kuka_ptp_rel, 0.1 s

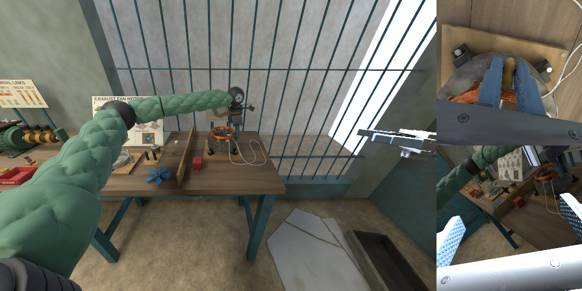R joints 27 39 7 126 -66 71 -9, 603 -254 303, 20 98 -7, 93 -21 -29, 110. L joints 94 38 -90 91 -85 86 -20, 858 153 107, 4 -13 -99, -95 -30 0, 16. Torso joints 510. Camera 137 36 492, 80 26 -54, 31 -95 1

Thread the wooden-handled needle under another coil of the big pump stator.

L: GRIP(0.0)
